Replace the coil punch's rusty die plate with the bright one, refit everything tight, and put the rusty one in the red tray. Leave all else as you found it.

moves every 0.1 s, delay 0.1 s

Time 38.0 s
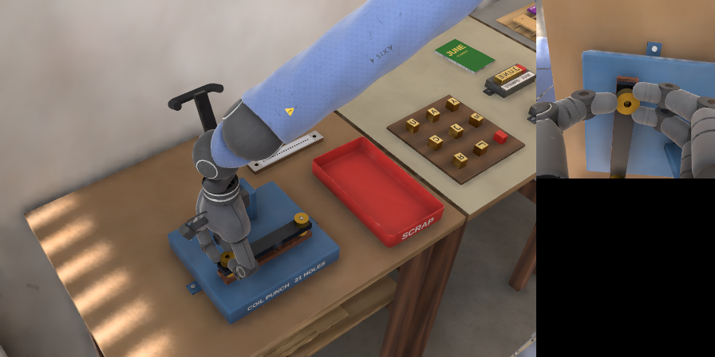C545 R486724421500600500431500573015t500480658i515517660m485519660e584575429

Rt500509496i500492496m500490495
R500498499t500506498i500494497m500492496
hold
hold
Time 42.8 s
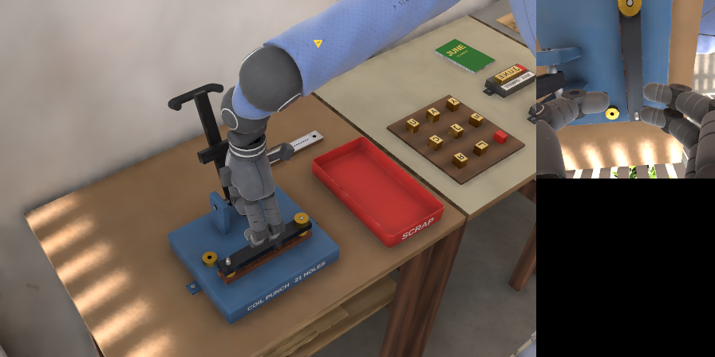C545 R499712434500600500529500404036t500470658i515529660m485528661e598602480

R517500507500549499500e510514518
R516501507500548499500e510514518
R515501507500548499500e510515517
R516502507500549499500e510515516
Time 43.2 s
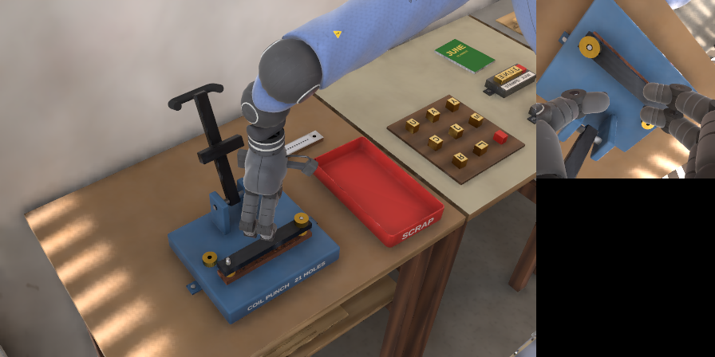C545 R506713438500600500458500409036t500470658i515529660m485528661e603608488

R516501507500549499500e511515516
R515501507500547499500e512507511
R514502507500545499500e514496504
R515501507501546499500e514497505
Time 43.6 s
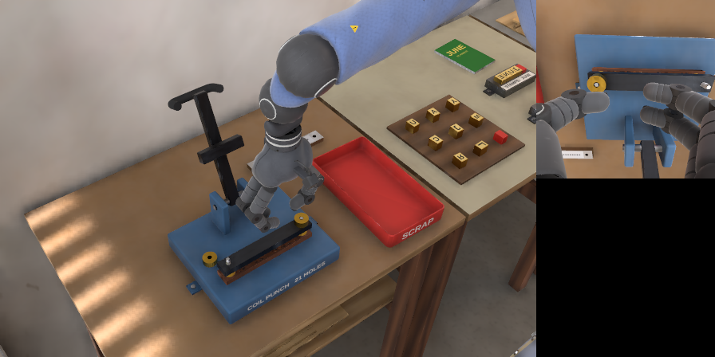C545 R512714442500600499409499459036t500470658i515529660m485528661e609610492

R516501507501547499500e514507511
R515501507500544499500e514506510
R512500505500535499500e514491500
R507498502500524500500e512482493
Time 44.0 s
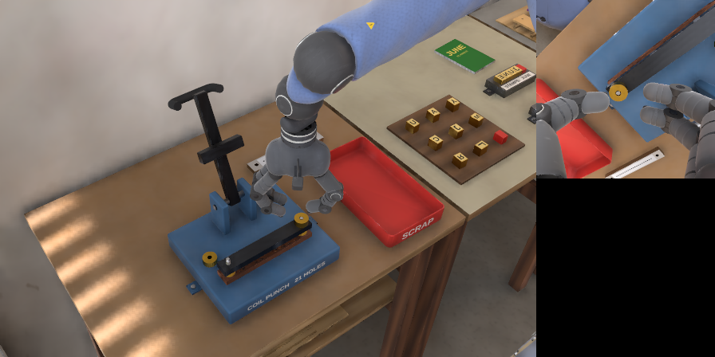C545 R519715445500600500403500523036t500470658i515529660m485528661e615609494

R503498499500512500500e506488494
hold
hold
R500509499t500502500i500498500m500498499
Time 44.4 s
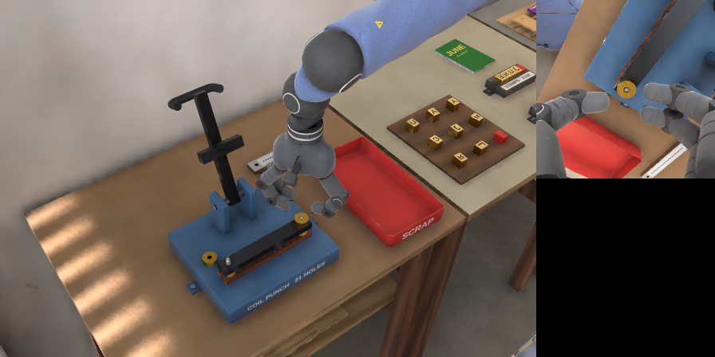C545 R520715446500600500408500539036t500470658i515529660m485528661e617606493

R501519499t500503499i500497499m500497499
R501524499t500503500i500497500m500496500
R500522499t500510500i500489500m500489500
R499513498t500510500i500488500m500488500
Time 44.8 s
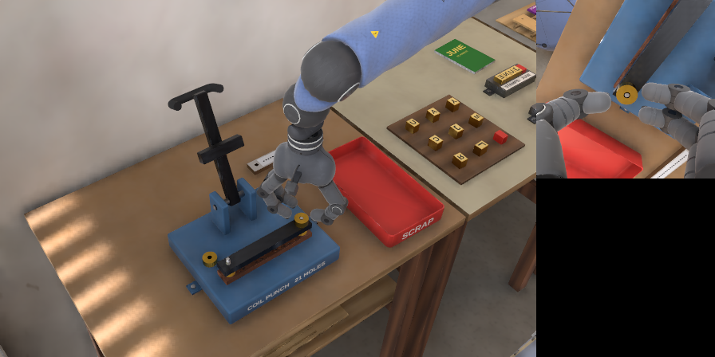C545 R521723446500600500408500538030t500473658i515526660m485525660e614611496

Rt500509500m500495500
Rt500495500m500499500
R500499499500498500500t500503497i500495497m500494496
R500500499500492500500t500510492i500489493m500487493e501497498
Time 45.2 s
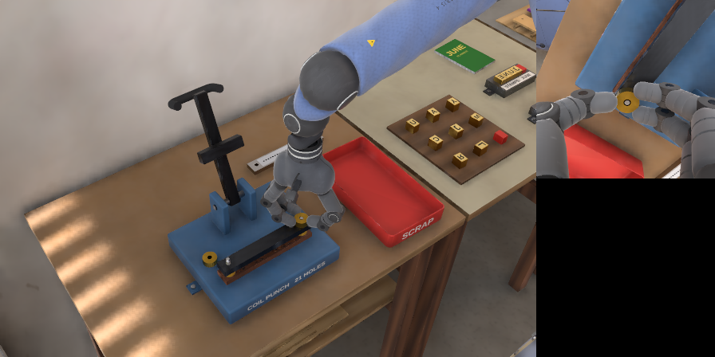C545 R521725446500600500408500538019t500477659i515518661m485519661e614612496

R500499499500483500500t500518489i500484490m500483490
R501498499501469500500m500484492
R501498499500457501500t500518490i500483491m500482491e501491494
R500498499500452500500
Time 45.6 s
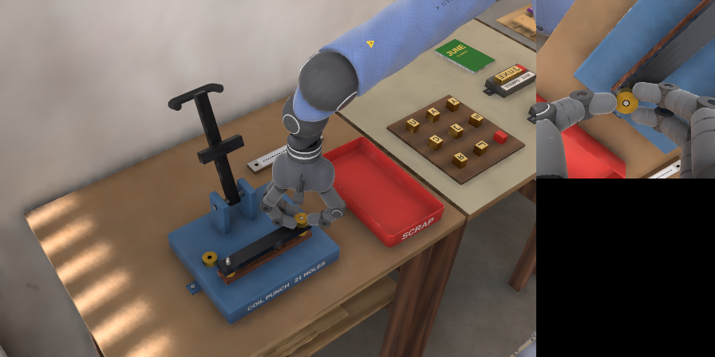C545 R520725446500600500400500505016t500479657i515517660m485518660e614609494

R500498499500451500500
R500498499500451500500t500518490m500481490e501490493
R500498499500451500500
R500498499500451500500e500488491
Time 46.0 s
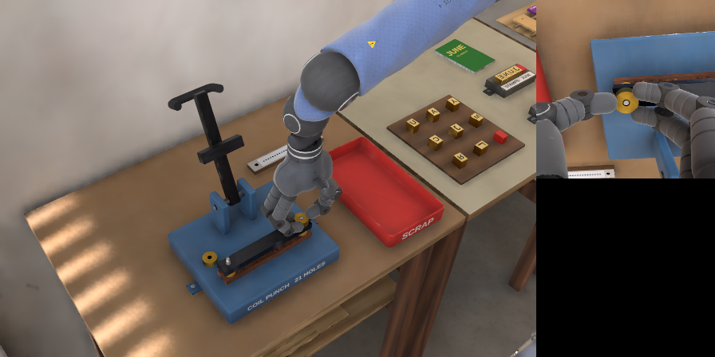C545 R520725446500600500422500437016t500479657i515517661m485518660e615604491

R500499499500451500500
R500499499500451501500e500488491
R499498499500451501500
R499498499501451500500
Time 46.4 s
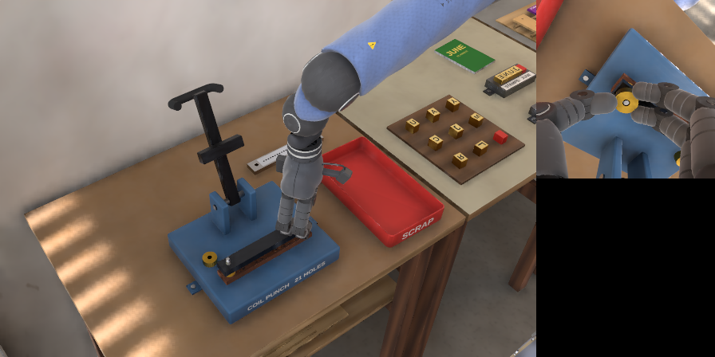C545 R520725446500600499484499401016t500479657i515517661m485518661e615599487

R499498499501451500500e499488489
R499499499500451501500
R499499499500451501500t500517491m500482490e500488489
R499498498500452500500t500514493i500486492m500485492
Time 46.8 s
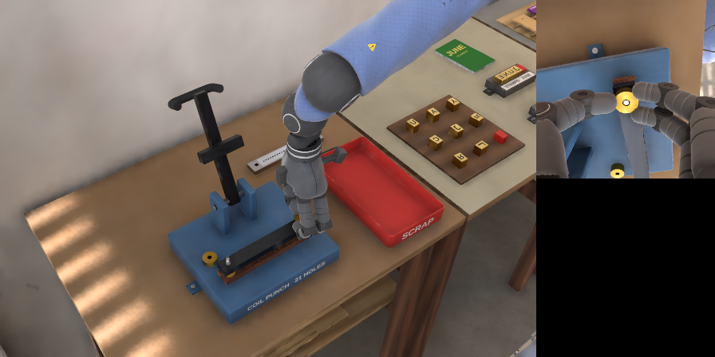C545 R520725446500600499554499416016t500479657i515517661m485517661e615594482

R499498498501452500500t500511495i500489494m500487493
R499498498500451501500t500509496i500491495m500489494e500488488
R499498498500451501500t500507497i500492495m500490495
R499498498500451501500t500506497i500492496m500491495e499488487
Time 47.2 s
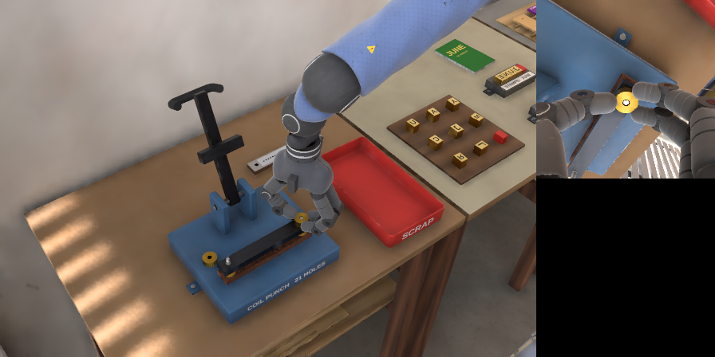C545 R520725446501600499596499473016t500479658i515517661m485517661e615588476

R500498498500451501500t500506498
R500498498500451501500i500493496e499489487
R500498498500450501500
R500498498500449501500e498488485
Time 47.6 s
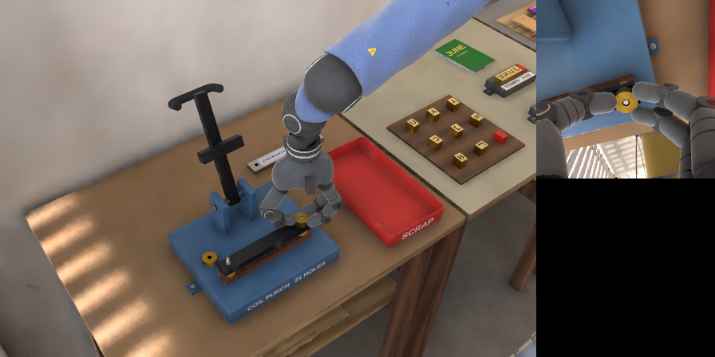C545 R520725446500600500590500544016t500478658i515517661m485517661e614583470

R500498498500449501500
R500498498500449501500
R500498498500449500500e497490484
R500498498500449500500
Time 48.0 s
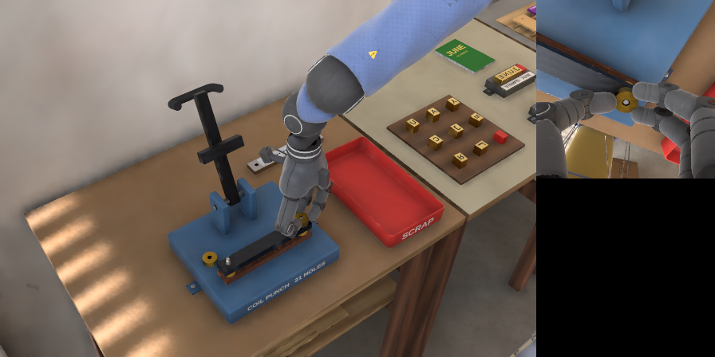C545 R520725446500600500535500594016t500478658i515517661m485517661e614577463

R500498498500449501500e497489482
R500498498500449501500
R500498498500449501500
R500498499500455500500e496492485
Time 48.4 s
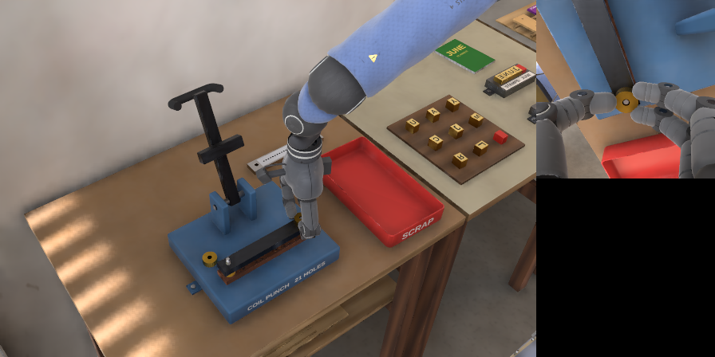C545 R520725446500600500461500592016t500478658i515517661m485517661e613573455

R500498499500474500500
hold
hold
hold
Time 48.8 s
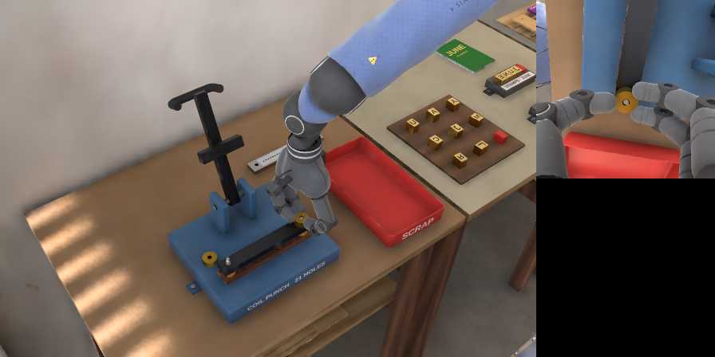C545 R520725446500600500433500575016t500478658i515517661m485517661e612571453

hold
R500498498
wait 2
R500497498500502500500t500504498i500495497m500494497
R500498498500507500500t500501499i500499499m500499499
R500498498500523500500t500499500i500501500m500501500e504515526
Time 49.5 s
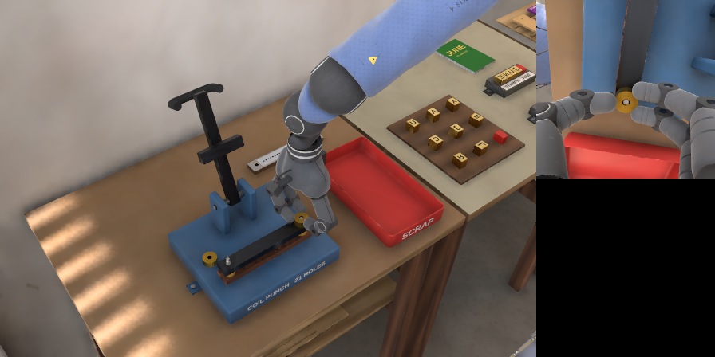C545 R520725446500600500436500576016t500478658i515517661m485517661e612571453

R500498498500540499500t500497500i500503500m500502500
R500499500500549499500t500496500i500504500m500503499
R499499498500551499500t500494501i500508500m500507500
R499499498501550500500m500506499
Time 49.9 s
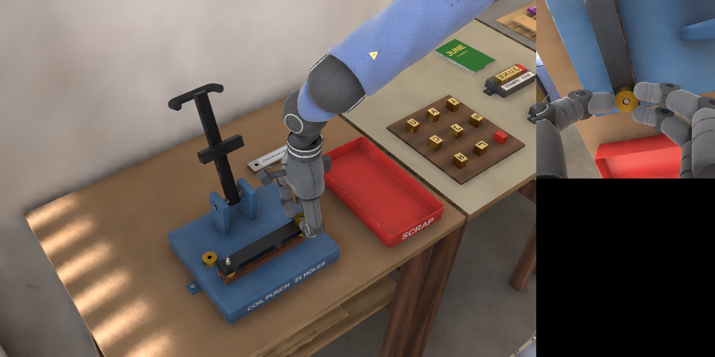C545 R520725446500600500489500599022t500475658i515520661m485520661e614578465

R499499499501550500500t500499500i500504499e501513516
R499499499500550499500m500501499
R499499499500550499500t500502500
R500500499500550499500e500514515
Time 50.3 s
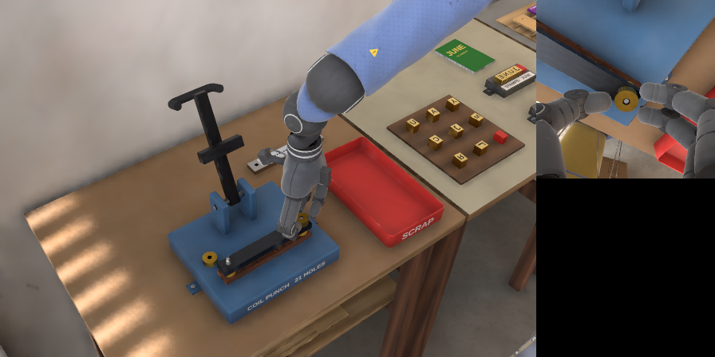C545 R520724446500600500559500581029t500473658i515525660m485525660e615584472

R500499499501550500500
R500499499501550500500
R499499499500550499500e499514515
R499500499500550499500
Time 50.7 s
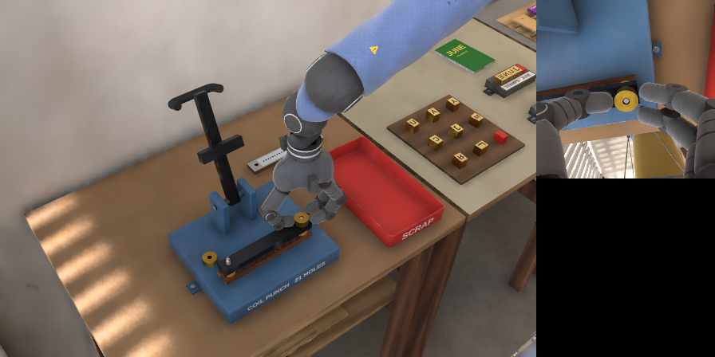C545 R520724446500600500598500519028t500474659i515525660m485525660e615590478

R500499499501550499500e499513512
R501500499500550499500
R500499499500550500500e500513513
R500499499501550499500
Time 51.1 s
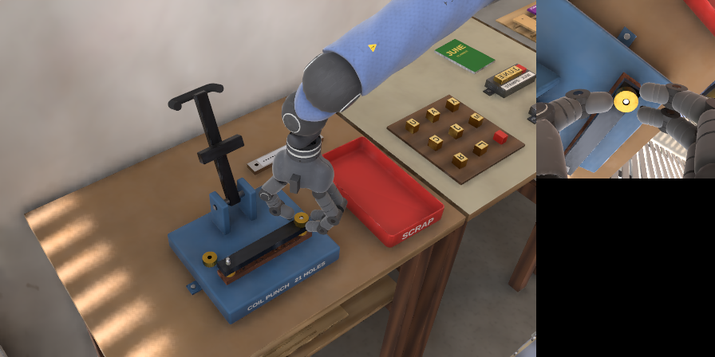C545 R520725446500600499585500447028t500474659i515525660m485525660e616595484

R500499498501550499500e498513510
R500500499500550499500
R500499499500550500500e500514511
R500499499500550500500
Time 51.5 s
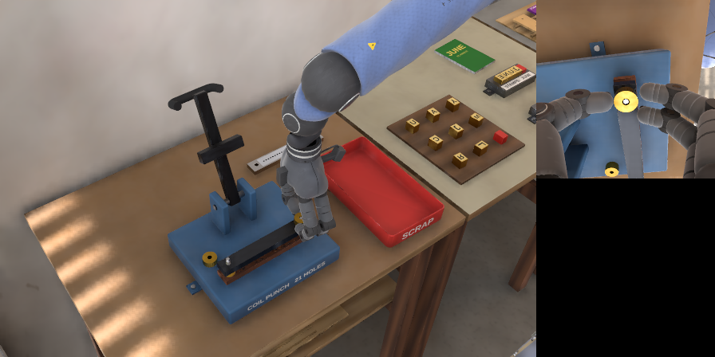C545 R520725446500600500526500403028t500474659i515525660m485525660e615601488

R500499498500548499500e499510508
R501500498500546499500e498504502
R500498498501545499500
R500498498501546499500e499509506
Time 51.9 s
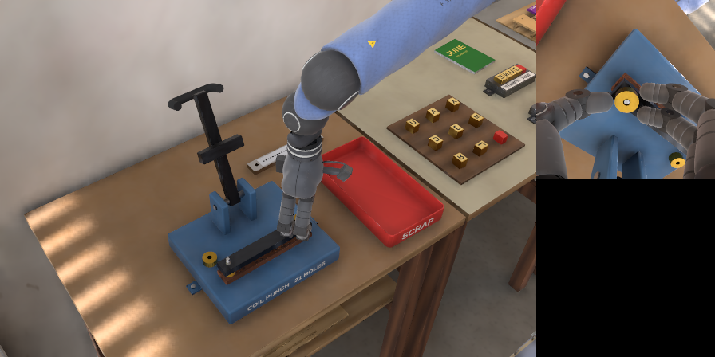C545 R520725446500600500457500410028t500474659i515525660m485525660e615603490

R500500499500547500500
R500500499500548500500e500512509
R500499498500548499500
R500499498500548499500t500503500i500497500m500497500e498511507
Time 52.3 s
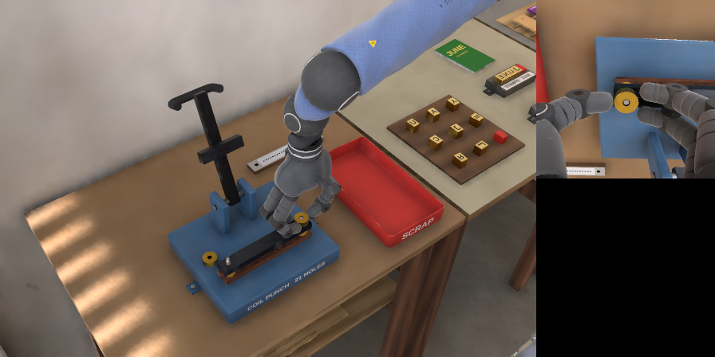C545 R520724446500600500409500459028t500474659i515525660m485525660e614608493

R500500498500548500500t500505500i500495500m500495500
R500499499501548500500
R500499499501530499500t500504500i500495500m500495500e498507504
R499499498500493500500t500498499i500499500m500499500
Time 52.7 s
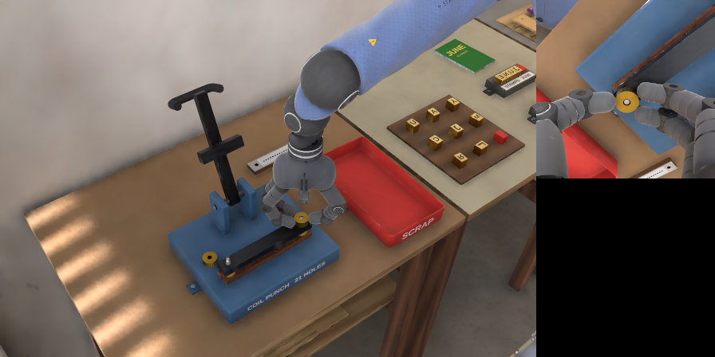C545 R521725446500600500404500527020t500478659i515521660m485521660e614612496

R499498498500463500500t500503497i500497498m500497498e501492495
R500499499500453500500t500511493i500492495m500492495
R500499499500452500500t500518490i500486493m500486493e502489494
R500498499500452501500t500517490m500485492
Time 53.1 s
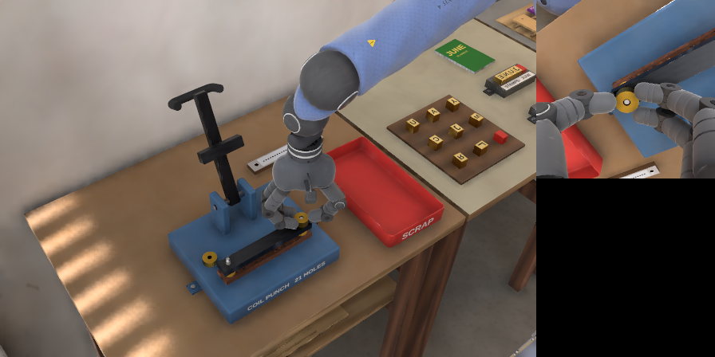C545 R521725446500600500403500477017t500479657i515518658m485519659e615608493

R499498499500451501500t500518490i500485493m500483492e501489493
R499499499500451500500t500519490i500484493
R499499499500452500500e500489491
R499499499500452500500t500518490i500486492
